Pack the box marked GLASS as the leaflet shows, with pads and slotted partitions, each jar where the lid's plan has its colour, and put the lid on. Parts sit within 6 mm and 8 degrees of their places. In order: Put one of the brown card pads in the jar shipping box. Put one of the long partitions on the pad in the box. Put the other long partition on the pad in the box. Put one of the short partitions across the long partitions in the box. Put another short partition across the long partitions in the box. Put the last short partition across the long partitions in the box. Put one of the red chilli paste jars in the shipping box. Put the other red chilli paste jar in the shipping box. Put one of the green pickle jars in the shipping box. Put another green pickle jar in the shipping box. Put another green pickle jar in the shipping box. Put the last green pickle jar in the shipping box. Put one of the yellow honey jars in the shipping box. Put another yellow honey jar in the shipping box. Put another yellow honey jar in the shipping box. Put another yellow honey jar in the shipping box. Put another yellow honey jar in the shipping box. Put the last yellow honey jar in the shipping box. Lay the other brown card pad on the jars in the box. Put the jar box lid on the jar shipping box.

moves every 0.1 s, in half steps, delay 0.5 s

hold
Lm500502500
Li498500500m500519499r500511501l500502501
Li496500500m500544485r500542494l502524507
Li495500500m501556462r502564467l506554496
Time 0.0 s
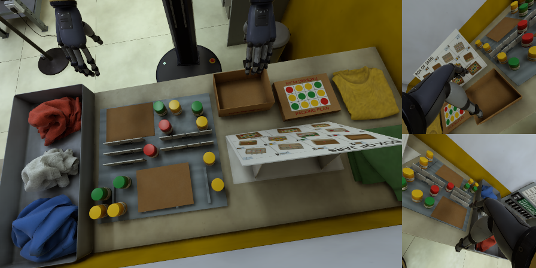C574 R412619349500600500502500400096t515488623i521606624m504606625r487607622l472604602e338594401 L531624349500600500498500600096t515512623i521394624m504394625r487393622l472396602e585617416

Lm502542456r503552448l507562468
Li498500500m502519468r502524453l504539454
hold
Lm501501493r500500493l500499484
Lm500500495r500500498l501500495
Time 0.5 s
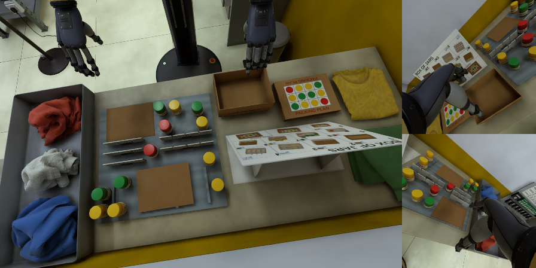C574 R412619349500600500501500400096t515488623i521606624m504606625r487607622l472604602e338594401 L531624349500600500498500600081t515512623i517394624m504438610r488436614l474422609e585617416

Rm500498500 Lr500500498l501501497
Ri498500500m500481499r500489501l500498501 Ll501500498
Ri496500500m500456485r500458494l502476507
Ri495500500m502444462r502436467l506446496
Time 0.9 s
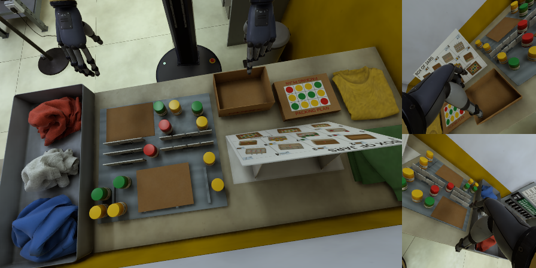C574 R412619349500600500501500400096t515488623i521606624m504606625r487607622l472604602e338594401 L531624349500600500498500600072t515512623i516395624m506457578r490460568l478461563e585617416

Rm502458456r503448447l507438468
Ri498500500m502481468r502475456l504461454
Rl502488462
Rm500499493
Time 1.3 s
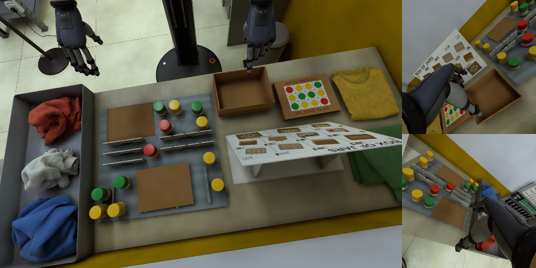C574 R412619349500600500501500400087t515488623i518605624m504574618r487579621l473590608e338594401 L531624349500600500498500600072t515512623i516395624m506456574r490460566l479461560e585617416

Ri501501500m500500495r500501495l501500495
Ri507508497
Ri507507497
hold
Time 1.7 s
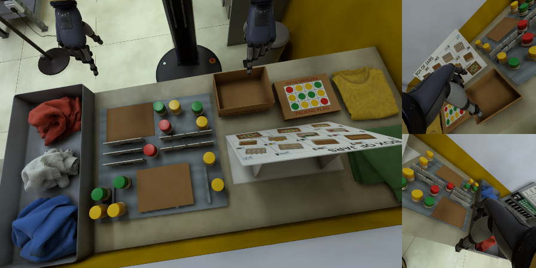C574 R412619349500600500501500400072t515488623i516605624m506544579r490539571l478539563e338594401 L531624349500600500498500600072t515512623i516395624m506456574r490460566l479461560e585617416

Ri502507497
hold
Ri501507497
Ri501507496
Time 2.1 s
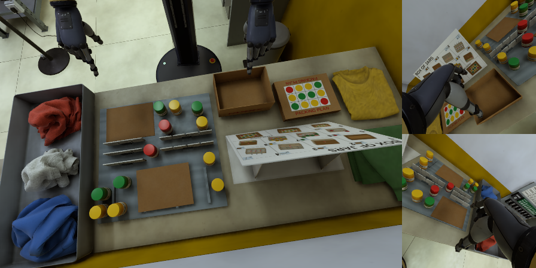C574 R412619349500600500501500400074t515488623i522609623m506544574r490540567l479539560e338594401 L531624349500600500498500600072t515512623i516395624m506456574r490460566l479461560e585617416

Ri501507496
hold
Ri500506496
Ri500506496
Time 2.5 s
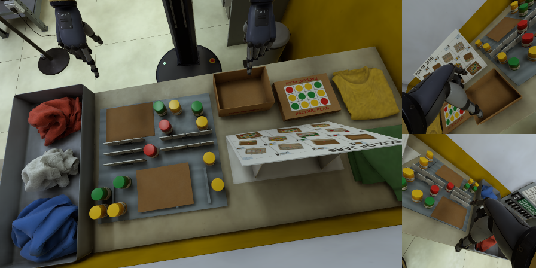C574 R412619349500600500501500400077t515488623i523616620m506544574r490540567l479539560e338594401 L531624349500600500498500600072t515512623i516395624m506456574r490460566l479461560e585617416

Ri500506496
Ri501506496 Lt500499500i500501500
R499512496503498500500i501506496 L488504501t500491501i500509501
R498532487507498500500i501506496 L471512501500498503500t500489501i500511501
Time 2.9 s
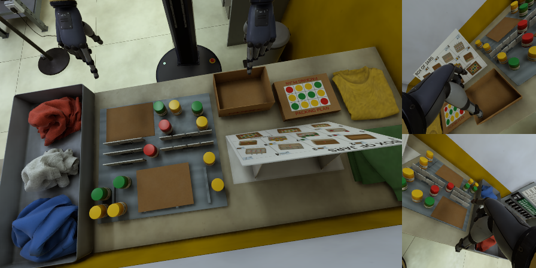C574 R412619349500600500501500400080t515488623i523621617m506544574r490540567l479539560e338594401 L531624349500600500498500600072t515512623i516395624m506456574r490460566l479461560e585617416

R494556475513496501500i500506496 L448522500499498506500t500485501i500516501
R494578465518494502500 L427532501500498507500t500487500i500514500
R493592459521492502500 L415538501500496507500t500487500i500514500
R493596459523490501500 L411540502499496508500t500487500i500513500
R493598459523492501500 L406540503500496510500t500487500i500513500
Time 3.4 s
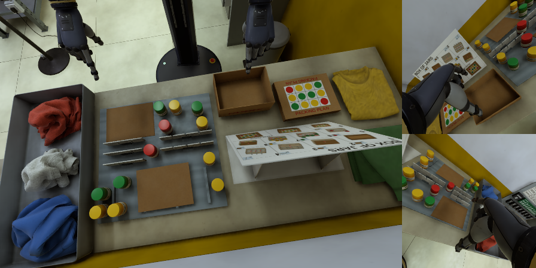C574 R412624347500600504503504400083t515488623i524628612m506544574r490540567l479539560e339595401 L527626349499600500497500600057t515503624i516405625m506456574r490460566l479461560e584618415

R495600462521492502500e525528477 L406540503500496510500t500489500i500512500
R495598469516494501500 L408540502499496508500t500491500i500511500
R496590481507496500500 L407540504499496508500t500492500i500511500
R499574491503498500500 L407540504500496510500t500491500i499504500
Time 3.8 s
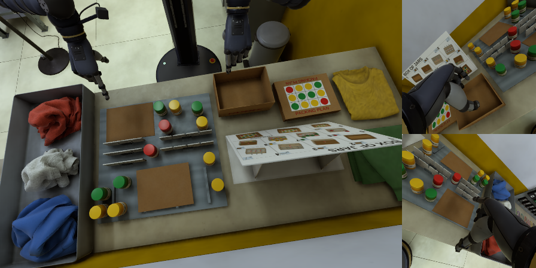C574 R410644339498598521509521403084t515488623i524629612m506544574r490540567l479539560e341603398 L508634349492600499495501600033t515487624i516422625m506456574r490460566l479461560e575625406

R499552498 L407540504500496510500t500490500i500505500e437530476
R500530500 L407540504499496508500t500496499i500505499
L407540504499496508500t501486495i503519494m500500498r500500498l500500498
R501502502 L414538503499496508500t500498499i500502499m500500501r501500500l500500499
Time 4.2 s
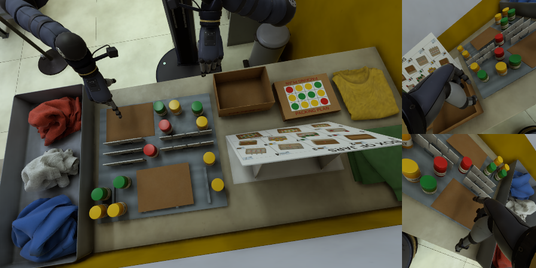C574 R409662334496595531512531406084t515488623i524629612m506544574r490540567l479539560e346610394 L490642350487599499492500600016t515477624i516434625m506456574r490460566l479461560e561634397

L421534502499496508500t501487496i502510496m500500498r500500499l500500498
L435528502499498508500t499505503i498491504m500500501r500500501l500500501
L454520501t500497500i500503500m500500499r499500500l501500500
L476512500500500503500t501496499i501505499m500500497r500500497l501500497
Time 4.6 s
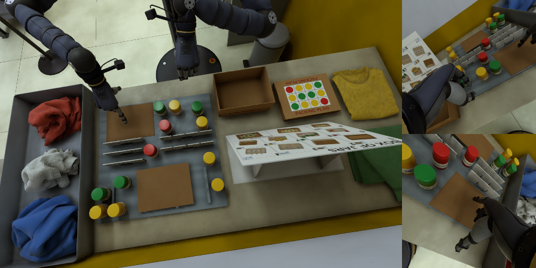C574 R409670334496595531512531406084t515488623i524629612m506544574r490540567l479539560e346613394 L467652351479598498489500599000t516464622i517448623m506456573r490460565l479461559e546641392

L491504501t500503501i500495501m500500501r500500501l500500501
Li499492502
Lm500500502r500500502l500500502
Lm500500501
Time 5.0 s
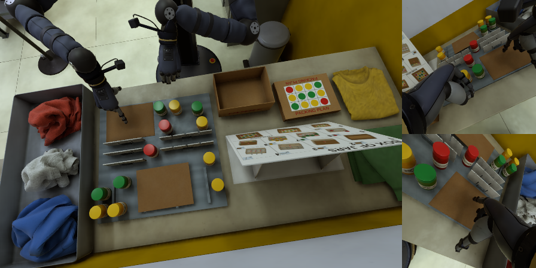C574 R409670334496595531512531406084t515488623i524629612m506544574r490540567l479539560e346613395 L455657351475597497488500599000t515464623i516444625m506456573r490460565l479461559e535645391

hold
hold
R500516500
R500532500
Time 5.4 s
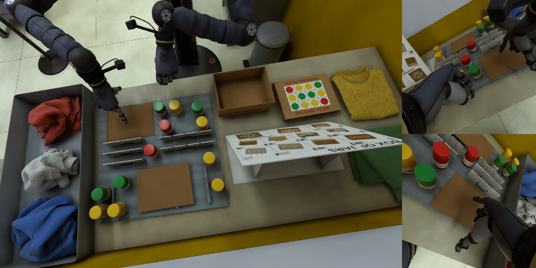C574 R409670334496595531512531406084t515488623i524629612m506544574r490540567l479539560e346613395 L453657351475597497487500599003t515466624i516440625m506456574r490460566l479461559e534646392

R500534500
R500526500499502498500
R500518503
R499512506500500500500
R500508514i501505495
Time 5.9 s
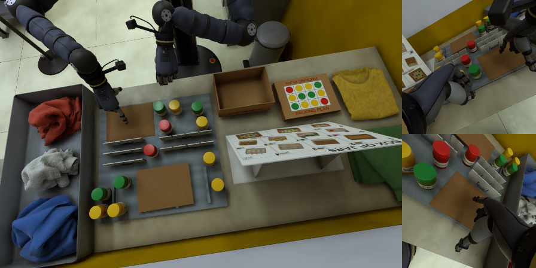C574 R409674334496595531512531406084t515488623i524629612m506544574r490540567l479539560e347614395 L453657351475597497487500599003t515466624i516440625m506456575r490460566l479461559e534646392

R501506529i501506495
R501504543i502505495
R503502552i503505495
R504502551i503503497
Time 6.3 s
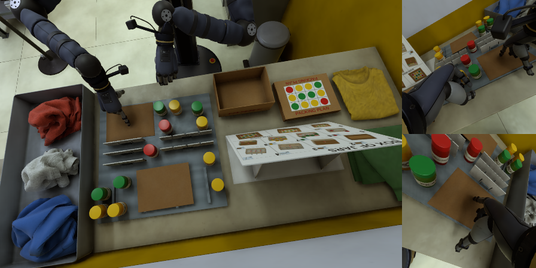C574 R409677334497595530512530405084t515488623i524630611m506544574r490540567l479539560e347616395 L453657351475597497487500599003t515466624i516440625m506456575r490460566l479461559e534646392

R504502544
R503500528
R500498514i501502498
R501486504i502502498
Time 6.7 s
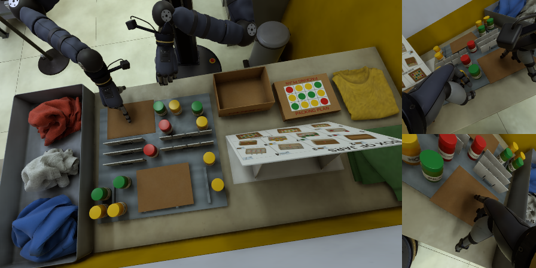C574 R410677342497595530512530405087t515488623i525636606m506544574r490540567l479539560e343616399 L453657351475597497487500599003t515466624i516440625m506456575r490460566l479461559e534646392

R501472502e498482497
R500464500
R500466500
R500480500
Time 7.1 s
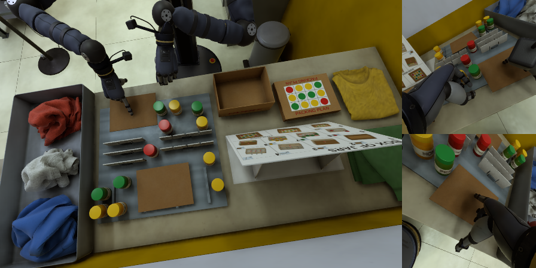C574 R410677349496595531512531406089t515488623i527638603m506544574r490540567l479539560e341616402 L453657351475597497487500599003t515466624i516440625m506456575r490460566l479461559e534646392

hold
hold
R500492500497500500500t500504501i494488511l500500499 L494500499
R497484500494500499500t500512502i486455524 L489498498
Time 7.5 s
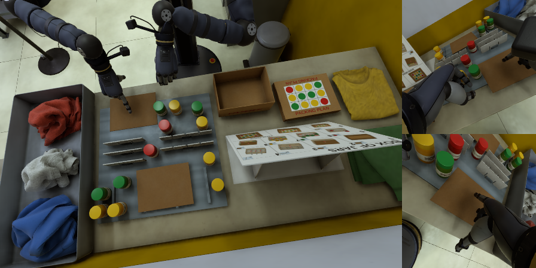C574 R410671349496595530512531406089t515488623i529640602m506544574r490540567l479539560e341613401 L453657351475597497487500599003t515466624i516440625m506456575r490460566l479461559e534646392

R492480499493500497500t500511501 L484498499
R486482498490500497500t500513500 L482500498500498500500
R478488496489500498500t500510500i499482502 L478502496e481496491
R467494494489500498500t500511500i500487500 L475504496e480496490
R459498490488500496500t500515500i500489500 L472508495
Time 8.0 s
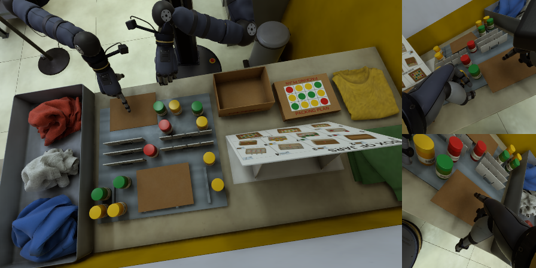C574 R410669349497596529512529405078t515492624i522626614m506544574r490540566l479539560e340612402 L452657351475597497488500599003t515466624i516440625m506456575r490460566l479461559e533646391

R456498490488500496500t500516500i500489500 L473514497
R453500489485500496500i500488500 L479526498
R453500489485500496500t500509500i500488500 L484534499
R451500490485500496500t500508500i500488500 L494536499
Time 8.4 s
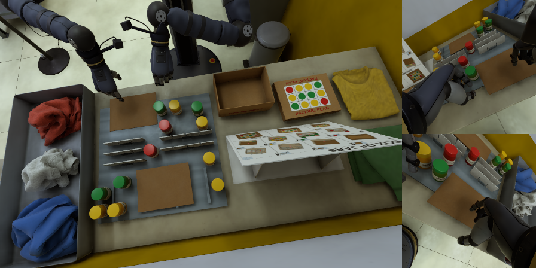C574 R406666348498597522513522403047t515505625i515590626m506544574r490540566l479539560e336611407 L448658350475597497487500599003t515466624i516440625m506456575r490460566l479461559e529645390

R454504491485500496500t500509500i500488500 L498536501
R460512492488502496500t500502499i500496499 L500534500
R468520493489502498500t501515495i502484495m500500498r500500498l500501498 L500530500
R479526495t500503500i500497500m501500500r500500499l500501500 L502526499
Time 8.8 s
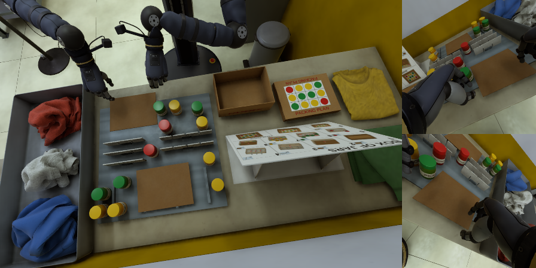C574 R395666345501599511513511401022t515522625i515574626m506544574r490540566l479539560e330610416 L443663349475597497487500599003t515466624i516440625m506456575r490460566l479461559e525647390

R489530498t501513496i502486496m500500499r500500498l500500499 L502522499
R496528498t502521492i503480491m500500497r500500497l501500498 L501520502
R500524500t500497501i500502501m500500501r500500501l501500501 L501516502e505502504
R500516500t500497502i498503502m500500497r500501498l500501498 L500512500e506498501
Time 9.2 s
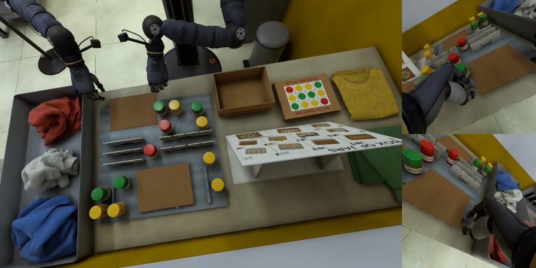C574 R387668343503600502512502401010t515529624i516565625m506544574r490540566l479539560e326609424 L442669350475597497487500599003t515466624i516440625m506456575r490460566l479461559e526650393

R500512500t499492503i495509503m500500503r500500503l500500502 L500508500
L500504500
R500502500m500500502r500500502
Rm500500501
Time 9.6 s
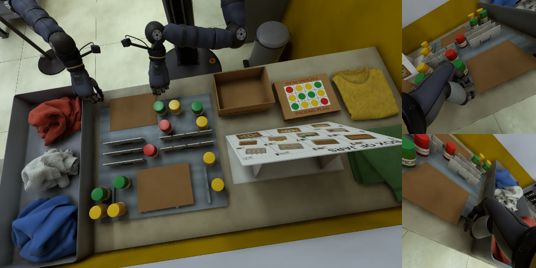C574 R385674342504600501512500401000t516541621i521552622m506544572r490540564l479539557e326610425 L443675350475597497487500599003t515466624i516440625m506456575r490460566l479461559e527651394

hold
hold
R503508490500498500500 L504508492
R507516483 L508516484
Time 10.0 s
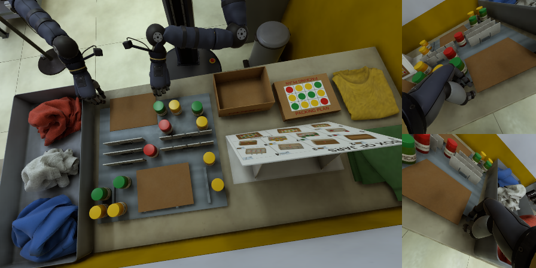C574 R385676342504600501512500401002t515534624i516560625m506543574r490540566l479539559e326611424 L442676349475597497487500599003t515466624i516440625m506456575r490460566l479461559e528651394

R508522487 L505522487
R507522495 L501522494
R506514501 L496514501498500501500
R508506504 L491504501
R511500502e501496494 L490502500
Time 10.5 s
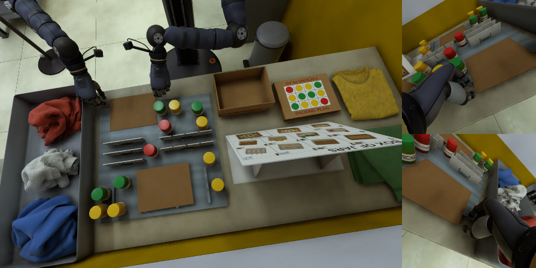C574 R385678340504600501513500401003t515534624i516560625m506543574r490540566l479539559e327612423 L443677348475597497487500599003t515466624i516440625m506456575r490460566l479461559e528651395

R511500502 L492500499
R510498500 L492500499
hold
Ri500500501 L494498502i500499500
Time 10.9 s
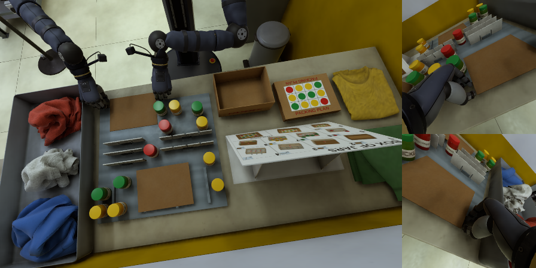C574 R387681340504600501513500401003t515534624i516560625m506543574r490540566l479539559e328614421 L442680347474596496487500599003t515466624i516440625m506456575r490460566l479461559e528652396

hold
Rt502499501
Lt502500500
Rt503500501
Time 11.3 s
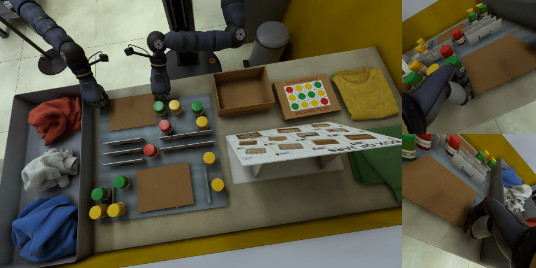C574 R388681340503600500513500401004t514534624i516561625m506543574r490540566l479539559e328613420 L442681347475597496486500599003t514467624i516440625m506456575r490460566l479461559e527652395

Rt503500500 Lt503501501
R508498501 L494496502i500499501
R508486501 L494484502
R506468501t503500500 L494468502
R507446503t504500500i500500499 L494446502t503501500
R507428503 L494426502e489472474
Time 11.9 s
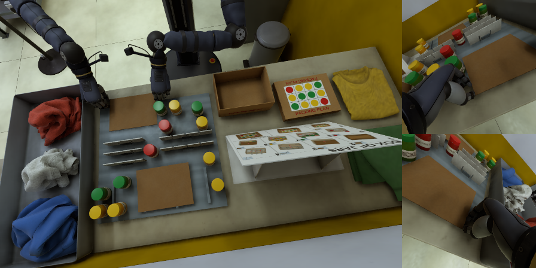C574 R388681340503600500513500401004t514533625i515560626m506543574r490540566l479539559e328613420 L442681347475597496486500599003t514466624i516440625m506456575r490460566l479461559e527652395

R507410500 L496408501e486462466
R507400500 L494398499t504501500i500500499e482456464
R507402503i500499500 L494402502e487440458
R507412503 L494412502i500500499e498426452
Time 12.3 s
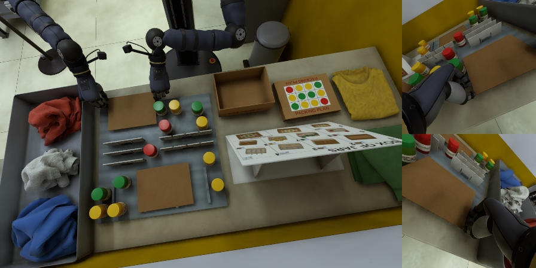C574 R388672340503600500513500401004t514533624i515561626m506544575r490540566l479539559e328611421 L442673347475597496486500599004t514466624i515439626m506456575r490460566l479461559e526651394

R507434503 L496432501e504430460
R508454501t504500500 L496454501t503500500e503446473
R507476503 L494476502t502494499i501506499m500500498r500500499l500500499e501468484
L494490502t502487496i502512496m500500497r500500497l500500497
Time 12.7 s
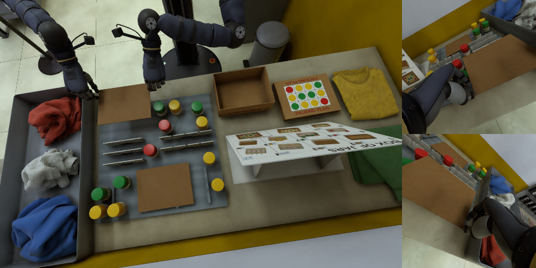C574 R388655339503600500513500401004t514533624i515561625m506544575r490540566l479539559e326605422 L442655347474597496486500599004t514466624i515439625m506456575r490460566l479461559e524641386

Rt505499500 Lt503483494i503516494l501500497
Lt502488496i502512496m500500497r500500497
Rt505500500 Lt501496499i501505499m500500497r500500497l501499498
Lt501498499i500504499m500500497l501499498
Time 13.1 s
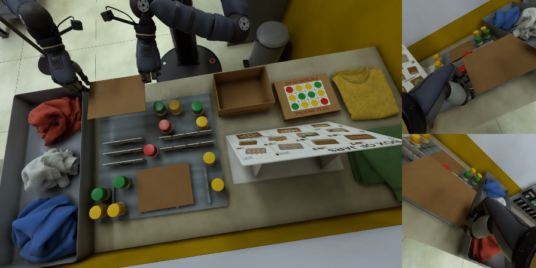C574 R388644340503600500513500401004t514533624i515561625m506544575r490540566l479539559e326602422 L442644347475597496486500599001t514465624i516441625m506456574r490460565l479461559e525630380

Lt501500500i500502499m500500497r500500497l500500498
Lt501502501i500501500m500500497r500500497l500500498
Lt501504502i500498501m500500497r500499498 B501500500
Rt506501500 Lt501504501i500497501m500500499r500498500l500499500 B509500498
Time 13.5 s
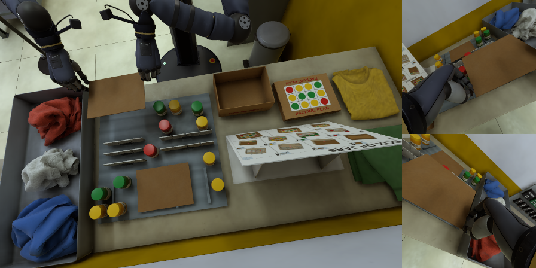C574 R387644340503600501513500401004t514533624i516560625m506544575r490540566l479539559e326602422 L442644347475597496486500599000t515457622i517446623m506456570r490460562l479461556e525629380

Lt501504501m500500501r500499501l500500501 B523500495
Lt501504501i500497501m500500503r499500503l500500502 B537500492
R507506490502498499500 Lm500500503l500501503 B548500490
Lt501503501m500500503r500500503 B554499488
Lt501503501 B554499487
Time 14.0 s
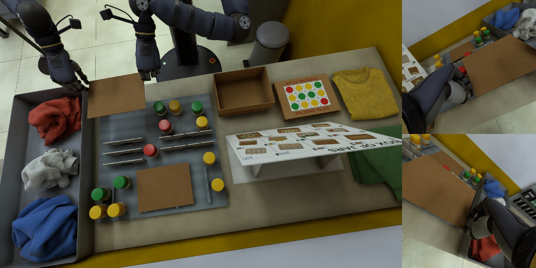C574 R387644340503600500513500401004t514533624i516560625m506544575r490540566l479539559e326603420 L442644346475597496486500599000t515460623i516445624m507456566r490460559l479460553e525629378

L493498505m500500502r500500502l501500501 B548499490
R506496505 Ll501500501 B537500493
Lm500500502 B523500496
Lr500500501l500500501 B508500501
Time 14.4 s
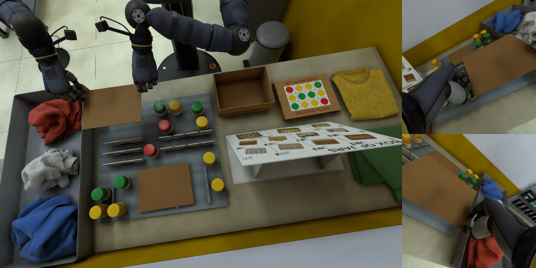C574 R384645321503600501510500401004t515533624i516560625m506544575r490540566l479539559e325603405 L438644326475597497489500599000t514463623i516441625m507456570r490459562l478461556e522629357

Li500499500 B500500511
Rt505501500 B499500525
R510498500 L497498502 B500500539
L499502496501500502500 B501500552
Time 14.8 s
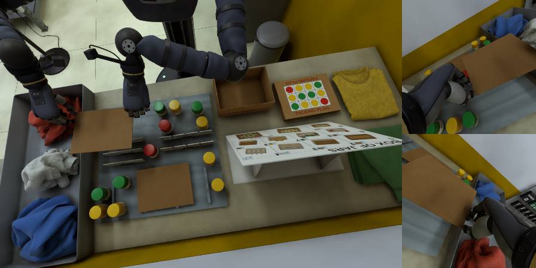C574 R380645306503600501508501400004t515533624i516560625m506544575r490540566l479539559e323603392 L435645310475597498492500600000t514464624i516441625m507456572r490460564l479461558e520629339

B501500562
R510498503 L497498502i500501500 B500500569
B500500572
R508498504 B501500572
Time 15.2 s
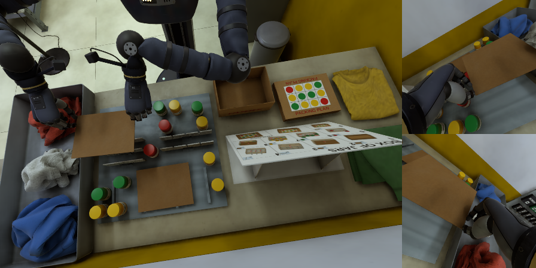C574 R386644303503600500513500401004t515533624i516560625m506544575r490540566l479539559e326602383 L440644310475597496487501599000t514464624i516440625m507456573r490459564l478461558e526629343

B501500570
Rt505501501 L494500499 B500500565
Ri500500501 B500500556
B501500544
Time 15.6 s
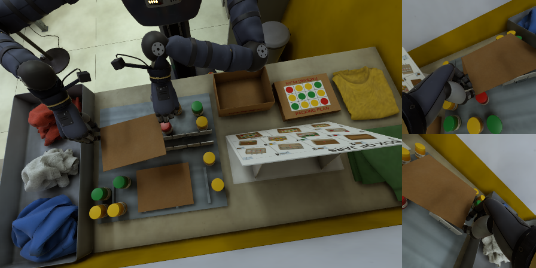C574 R417644290503600501534500406004t515533624i516560625m506544575r490540566l479539559e340603357 L469644309476597491465500594001t514464624i515440626m507456573r490459564l478461558e543629358

R502498506 B501500531
Ri500500499 L490500497 B500500517
R500500503
Rt504501499 L490498500
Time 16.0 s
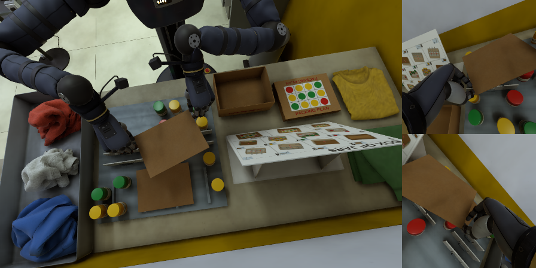C574 R444645284502600502550500413004t515533625i516560625m506544575r490540566l479539559e357603335 L491644312478597487449500586001t514464624i515440626m507456573r490459564l478461558e556629376

hold
hold
hold
hold
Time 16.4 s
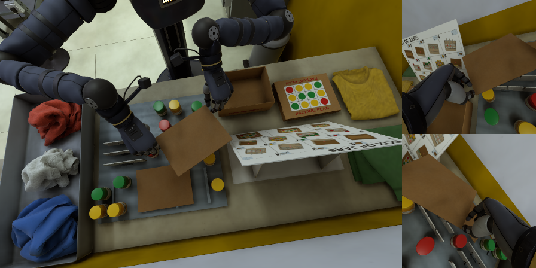C574 R456644284502600502557500418004t515533625i515560626m506544575r490540566l479539559e363603329 L501644315479597485442500581001t514464624i515440626m507456573r490459564l478461558e559629382

Ri500499500
hold
hold
hold
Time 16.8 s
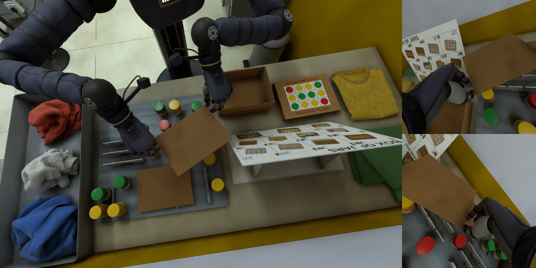C574 R455644284502600502557500418004t515534624i515561625m506544575r490540566l479539559e363603329 L500644315479597485442500582001t514464624i515440626m507456573r490459564l478461558e559629382

R505504504 L494504499
R505516504e502518499 L494516499e497518500
R505534504t504500500e502534499 L494534499e497534500
R505546504e500542500 L493546497e498544501
R505544504e500540500 L493544497e498542501
R503538505e500538500 L494538499e500538500
R505530507e502536499 L494530499t501502500e499536498
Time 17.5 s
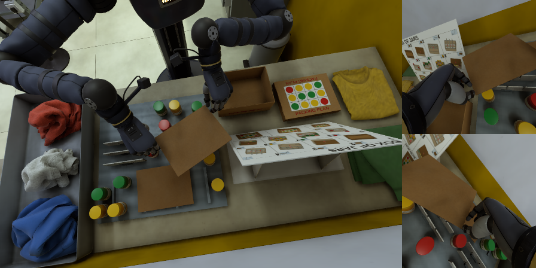C574 R455645284502600502557500418004t515534624i515560625m506544575r490540566l479539559e363604329 L500645315479597485442500582001t514464624i515440626m507456573r490459564l478461558e559631382

R505516504e502528499 L494518499e498526494
L494504499
R505498504
hold
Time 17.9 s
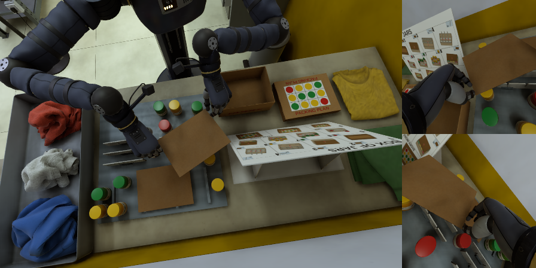C574 R455655284502600502557500418004t515533624i516560625m506544575r490540566l479539559e363613329 L500654315479597485442500582001t514464624i515440626m507456573r490459564l478461558e559640382

hold
R513496518504502499500t503501500 L506496508502504503500e519486506
R524492534508504501500 L519488520508508504500e536472513
R537486552513506505500 L534482534512510506500e543476523
